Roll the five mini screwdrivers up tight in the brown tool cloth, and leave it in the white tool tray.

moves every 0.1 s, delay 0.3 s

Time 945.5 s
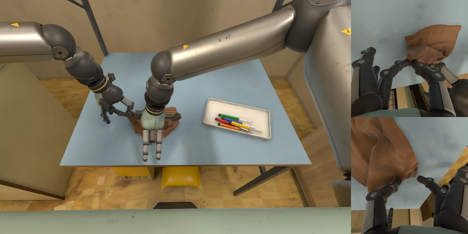C555 R474635324474596492520497402033t500474645i523601631m500525646r477602629e560533321 L451626342528596500596472499000t500511645i523422645m500495647r477423645e380528295

hold
hold
R500500497
R500500495
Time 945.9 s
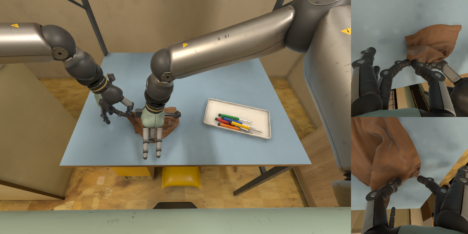C555 R474634326474596491520497402034t500473645i523601631m500525646r477602629e560533321 L451626342528596500596472499000t500511645i523422645m500495647r477423645e380528295

R500500494
R500500494
R500502496
R501504498
R501505499
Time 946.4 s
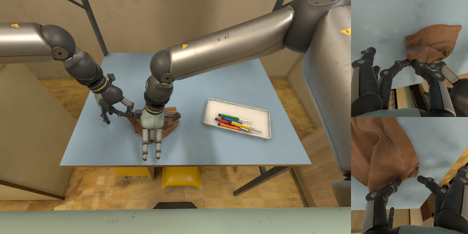C555 R473635324474596491520497402034t500473645i523601631m500525646r477602629e560533321 L451626342528596500596472499000t500511645i523422645m500495647r477423645e380528295

R501505499
R501505499
R501505498
hold
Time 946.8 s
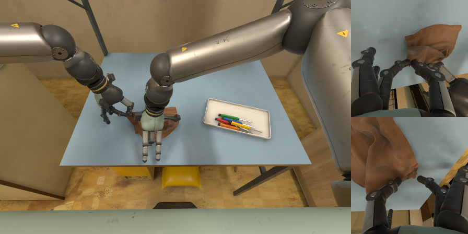C555 R473636324474596492520497402034t500473645i523601631m500525646r477602629e560534321 L451626342528596500596472499000t500511645i523422645m500495647r477423645e380528295

R501500499
hold
hold
hold
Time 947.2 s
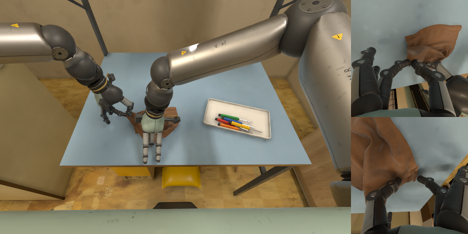C555 R473638323474596491520497402034t500473645i523601631m500525646r477602629e559536322 L451626342528596500596472499000t500511645i523422645m500495647r477423645e380528295

R501501499
R500502499
R500502499
R500502499 L501499499
Rt500499501
R501502498 L501499499
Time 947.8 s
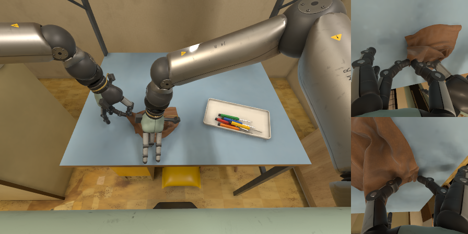C555 R473639324474596492520497402033t500474644i523601631m500525646r477602629e559536322 L451626342528596500596472499000t500511645i523422645m500495647r477423645e380528295

hold
Rt500498501
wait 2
Rt500502501i500502498m500497500
Rt500504500m500496500
Rm500496500
Rt500504500m500496500
Rt500504500m500496500
R501502497m500496500
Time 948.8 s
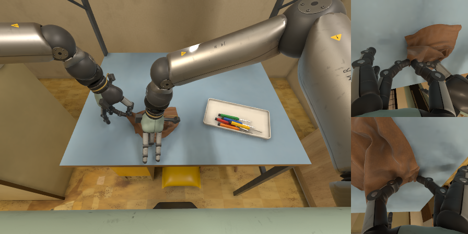C555 R473639324473596492520498402029t500476645i523600631m500522646r477602629e559536322 L451626342528596500596472499000t500511645i523422645m500495647r477423645e380528295

Rt500504500m500496500
Rt500504500m500496500
Rt500504500m500496500
Rt500504500m500496500
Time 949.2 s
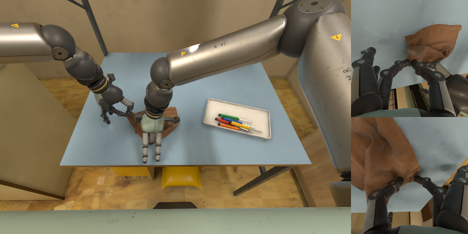C555 R473639324473596492520498402022t500478645i523600631m500518646r477602629e559536322 L451626342528596500596472499000t500511645i523422645m500495647r477423645e380528295

R501503497t500504500m500496500
Rt500504500m500496500
Rt500504500m500495500
R502502497t500504500m500495500
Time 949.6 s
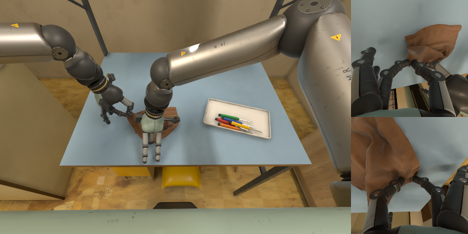C555 R473639324473596492520498402016t500480645i523600631m500514646r477602629e559536322 L451626342528596500596472499000t500511645i523422645m500495647r477423645e380528295

Rt500504500m500495500
R502503497t500504500m500495500
Rt500504500m500495500
Rt500499500m500495500
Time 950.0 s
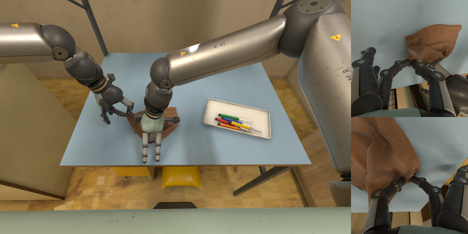C555 R472639324473596492520498402009t500483645i523600631m500510647r477602629e559536322 L451626342528596500596472499000t500511645i523422645m500495647r477423645e380528295

Rt500499500m500495500
R502502497t500506498i500502498m500492496r500499501
Rt500516494i500499501m500479487r500496503
R502503498t500526488i500496503m500468476r500494505
